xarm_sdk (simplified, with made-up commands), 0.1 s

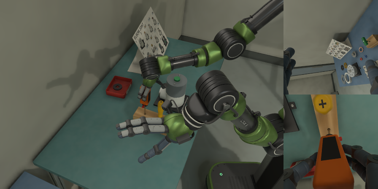R 687 -127 1033, 20 -6 -98, 44 90 4, 35, tips 0 -25 144, 12 26 147, -12 27 147. L 718 391 1362, 92 25 -32, -31 -8 -95, 126, tips 0 75 145, 12 -74 147, -12 -74 147. Base. Camera 696 751 1888, 1 -72 -70, -100 -1 0
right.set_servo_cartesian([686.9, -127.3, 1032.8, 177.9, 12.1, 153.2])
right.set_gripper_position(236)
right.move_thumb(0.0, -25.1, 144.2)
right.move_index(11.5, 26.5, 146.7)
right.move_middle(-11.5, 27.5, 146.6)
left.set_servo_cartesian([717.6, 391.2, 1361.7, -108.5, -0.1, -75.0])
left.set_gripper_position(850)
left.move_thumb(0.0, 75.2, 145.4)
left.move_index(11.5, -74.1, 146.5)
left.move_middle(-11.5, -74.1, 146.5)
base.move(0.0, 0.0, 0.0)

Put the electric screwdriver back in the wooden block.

right.set_servo_cartesian([687.4, -127.0, 1002.7, 177.8, 12.1, 153.1])
right.set_gripper_position(137)
right.move_thumb(0.0, 12.3, 124.5)
right.move_index(11.5, -5.5, 133.3)
right.move_middle(-11.5, -3.7, 133.6)
left.set_servo_cartesian([717.3, 391.3, 1361.8, -108.5, 0.0, -75.0])
base.move(0.1, -0.1, 0.0)
